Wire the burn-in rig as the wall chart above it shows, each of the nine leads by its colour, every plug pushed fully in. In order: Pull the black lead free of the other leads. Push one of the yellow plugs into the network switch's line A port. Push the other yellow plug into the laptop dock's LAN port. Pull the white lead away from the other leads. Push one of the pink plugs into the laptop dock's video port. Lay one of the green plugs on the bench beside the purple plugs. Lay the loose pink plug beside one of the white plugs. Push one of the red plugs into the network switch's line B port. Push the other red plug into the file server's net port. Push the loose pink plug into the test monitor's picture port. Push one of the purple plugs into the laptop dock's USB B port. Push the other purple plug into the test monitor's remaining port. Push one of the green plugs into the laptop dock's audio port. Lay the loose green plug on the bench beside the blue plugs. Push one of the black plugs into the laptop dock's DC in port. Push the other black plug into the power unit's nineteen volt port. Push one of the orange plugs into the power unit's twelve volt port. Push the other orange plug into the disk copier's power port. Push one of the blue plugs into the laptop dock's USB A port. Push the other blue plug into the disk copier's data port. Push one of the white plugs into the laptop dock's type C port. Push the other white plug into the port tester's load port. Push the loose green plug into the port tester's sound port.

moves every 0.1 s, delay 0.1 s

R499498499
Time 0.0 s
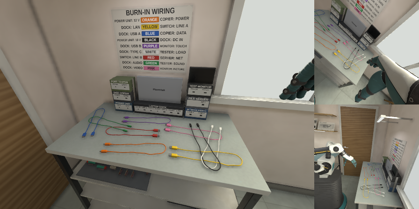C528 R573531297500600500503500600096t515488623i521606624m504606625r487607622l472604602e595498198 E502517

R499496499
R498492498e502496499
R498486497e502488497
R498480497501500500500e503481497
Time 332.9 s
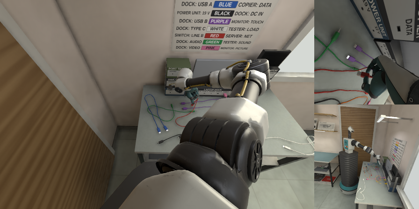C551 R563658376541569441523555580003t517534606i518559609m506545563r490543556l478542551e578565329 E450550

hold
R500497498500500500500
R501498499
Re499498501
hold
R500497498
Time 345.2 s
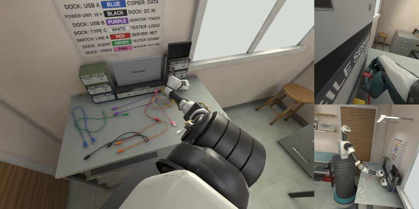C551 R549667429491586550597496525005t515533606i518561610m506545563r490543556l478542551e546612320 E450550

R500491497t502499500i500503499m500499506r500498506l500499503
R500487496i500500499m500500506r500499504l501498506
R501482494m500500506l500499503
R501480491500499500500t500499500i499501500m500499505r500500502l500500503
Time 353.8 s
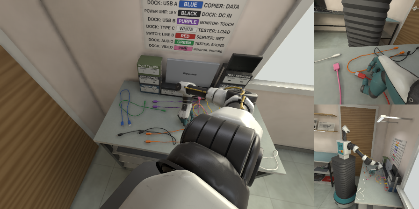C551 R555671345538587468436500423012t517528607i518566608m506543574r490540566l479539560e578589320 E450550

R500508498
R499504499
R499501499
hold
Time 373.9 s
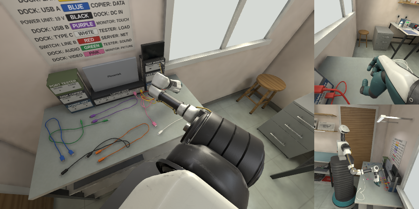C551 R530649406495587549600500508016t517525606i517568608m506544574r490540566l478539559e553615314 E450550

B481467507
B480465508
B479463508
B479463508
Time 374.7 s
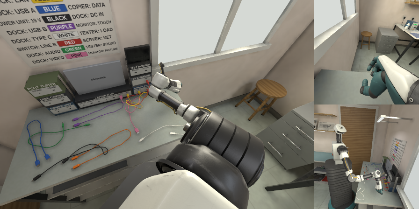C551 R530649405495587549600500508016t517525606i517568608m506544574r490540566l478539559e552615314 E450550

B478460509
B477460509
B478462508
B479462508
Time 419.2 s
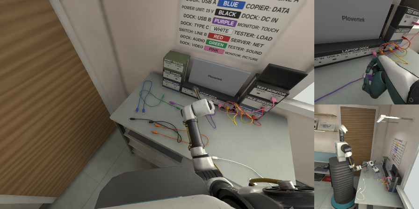C552 R569659365484591539593500537004t515533608i519559608m506545562r490543556l478542551e548633259 E494551

R473502494500473502500
R472503495500473502500
R472503496500474502500
R472504496500474502500
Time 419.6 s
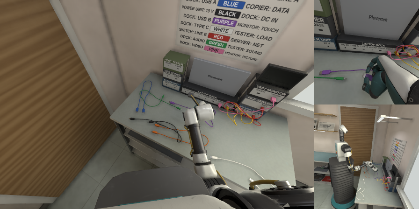C552 R559661363470590531575503566004t515533608i519559608m506545562r490543556l478542551e549634253 E494551

R472505496501473502500
R473505496501474502500
R473506496501474501500
R473508497501474501500
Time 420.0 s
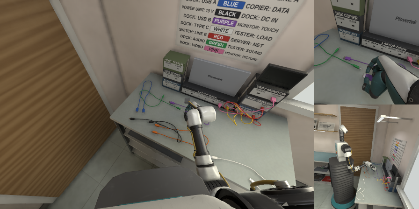C552 R545664361457589516541504591004t515533608i519559608m506545562r490543556l478542551e551635251 E494551

R473510497501474502500t502520485
R474512497501474502500
R476514496502476502500
R480515496502479502500
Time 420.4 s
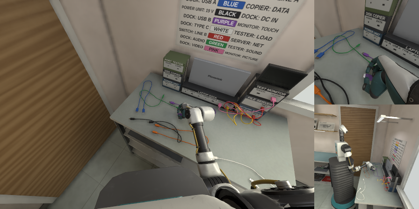C552 R534669359452588500504502600004t514533608i519559609m506545562r490543556l478542551e553634254 E494551

R485514497501483501500
R489511497500488501500
R492507498500492501500t502516491i502485490
Rt501505497i501494497
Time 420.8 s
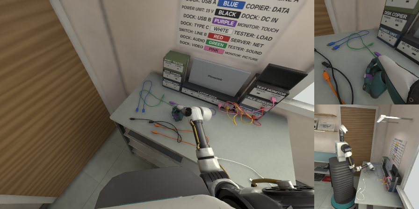C552 R528674357452587491481500598004t513534607i519560609m506545562r490543556l478542551e553633258 E494551

R497503498500499500500t501498501i500500499
Rt500495501i499502499
Rt500494502i499505500
Rt501492500i498508500m500499505r500499502l500500503
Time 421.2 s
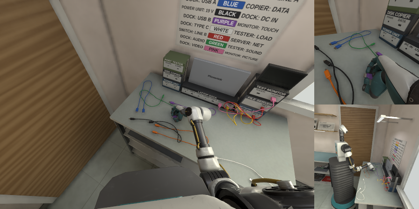C552 R527675357452587490479500598008t514531607i519561608m506545562r490543556l478542551e553633259 E494551

Rt503497499i499506499m500498507r500498506l500499503
Ri499502499m500499508r500500505l501498506
Rm500500506r500500502l500499503
Rm500500505r500500502l500500503
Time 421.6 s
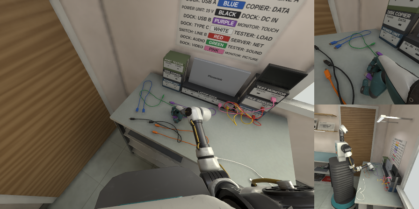C552 R527675357452587490479500598015t516526607i517568608m506543570r490542561l479540556e553633259 E494551

Rm500500503r500500502l500500502
R499495500r500500502
R500491500r500500502
R505489501500498500500l501500501
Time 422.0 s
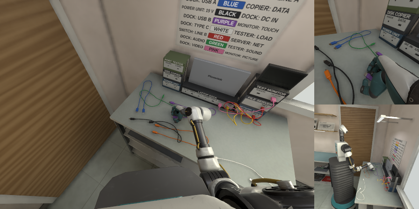C552 R527674357452587490479500598014t517526607i517567608m506543574r490541564l478540558e553633259 E494551

R510490502500497500500
R513491503500496500500r500499501l500499501
R513492504500496500500l500499501
R513491504500496500500r500499501
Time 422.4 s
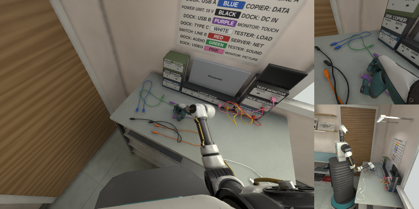C552 R532671358452587488475500597014t517526607i517567608m506543574r490541565l478539559e558632261 E494551

R511491503500497500500
R507493502
hold
hold
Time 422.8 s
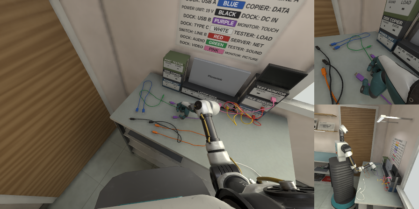C552 R536668359453587486471500596014t517526607i517567608m506543574r490540566l478539560e563630263 E494551

hold
R496502497499507500500
R493505495499514500500
R490507493500518500500
R491506494501517500500
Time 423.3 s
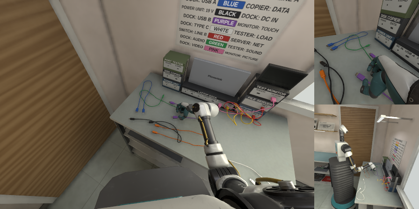C552 R535669359452587488478501598014t517526607i517567608m506543574r490540566l478539560e560631260 E494551

R494508496500512500500
R496509498500507499500
R498509499
R499506499
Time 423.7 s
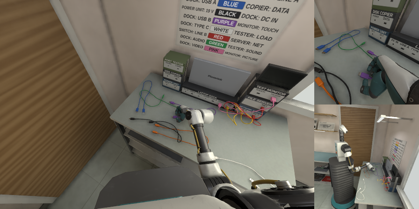C552 R532673358450587499500501600014t517526607i517567608m506543574r490540566l478539560e553634254 E494551

hold
hold
R499499499
Rt501505500i501495500
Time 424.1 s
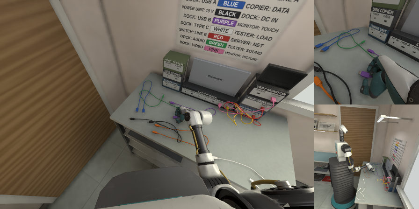C552 R532675358451587500500500600014t517526607i517567608m506543574r490540566l478539560e553634253 E494551

hold
Ri500495500
Ri500495500
Rt500501500i500495500
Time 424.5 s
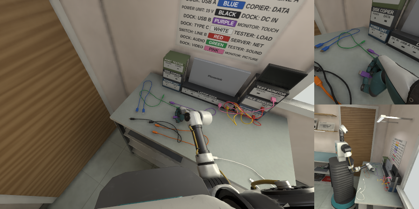C552 R532675357451587500500500600007t518531607i518562608m506543574r490540566l478539560e553634253 E494551

Ri500500499
Rt500506496i501494496m500500499r500500499l500500499
Rt502514492i503487492m500500497r500500497l501500497
Rt502519489i504481488
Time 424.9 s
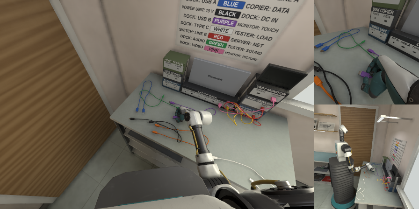C552 R532675357451587499500501600005t518532606i518560607m506543573r490540565l478539559e553634253 E494551

Rt502518490m500500497r500500497l501501497
Rt502520489i503480488m500500497r500500497l501501497
Rm500500497
R499498500m500500497r500500497l500500498
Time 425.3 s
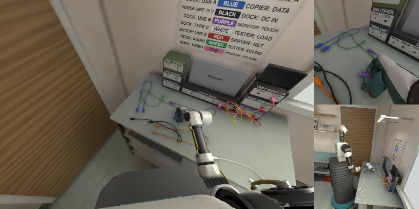C552 R532675357451587500500500600004t518532606i518560608m506543569r490540561l479540555e553634253 E494551

R499496500m500500497l500500498
R499493500t502521487m500500497r500501497l500500498
R499491500
R500491499m500501498l500501499
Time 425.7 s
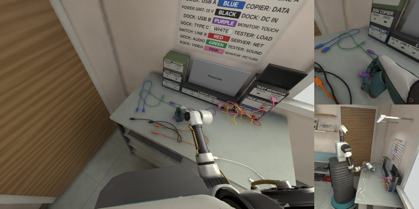C552 R532674358451587499500501600004t518532607i518560608m507543565r490540558l479540553e553634253 E494551

hold
Ri504480486m500501498r500501499l500501499
R499499500
hold
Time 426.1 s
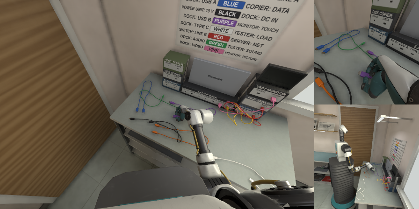C552 R532672357451587500500500600005t518533607i519560608m507545563r490541557l478541552e553634253 E494551

Rr499501499l500501499
hold
R500495499500501500500
R501490500500502501500
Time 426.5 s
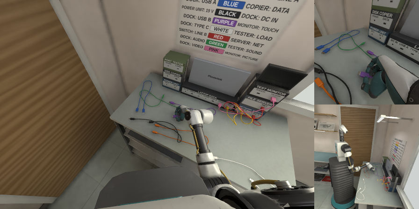C552 R532672358451587500500501600005t518533607i519560609m507545563r490542556l478542551e553634253 E494551

R504482501501503501500
R509475502501505500500
R517472504500508500500
R526472507500510500500
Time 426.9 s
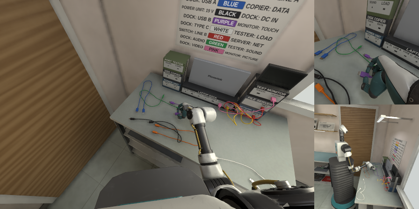C552 R535664358450587503506500600005t518533607i519560609m507545563r490542556l478542551e555634253 E494551

R529480508500511500500
R528490507500510500500
R522498505500508500500
R515500504500506500500
